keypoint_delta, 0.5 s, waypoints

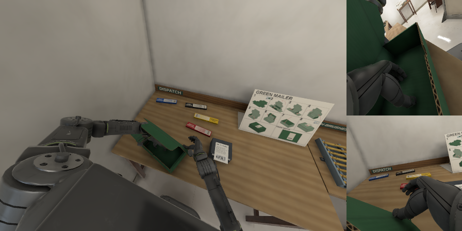R 81 606 315, -61 62 50, 60 -5 80, 46, tips 15 12 105, 18 70 105, 3 71 105, -11 71 102, -23 73 92. L -82 717 330, 0 100 -4, -98 1 22, 47, tips 13 -6 104, 18 -66 105, 4 -65 104, -10 -69 102, -23 -70 92. Base. Head 24 49. Camera 731, 0 76 65, 100 0 0

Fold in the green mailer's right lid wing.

R495502502495500496501500504t498492499i500495500m500495500r500495500l500496500 L499508500507500499498499501t500495500i500499501m500497501r500500500l500500500 B500500500
